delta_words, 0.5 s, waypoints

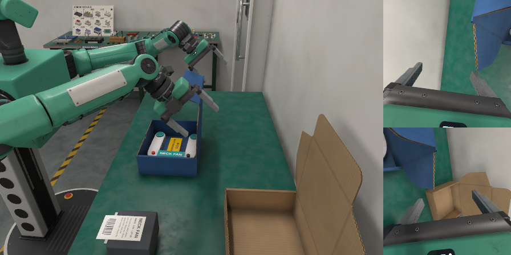R 16 397 675, 70 71 1, 71 -70 -3, 110. L 87 409 1097, 69 71 -16, -70 70 10, 109. Base. Camera 687, -1 53 85, 100 1 0

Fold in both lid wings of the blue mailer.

R right 54 down 15 near 11 tipaway 1 ccw 1 L right 8 near 3 tipaway 0 B500500500
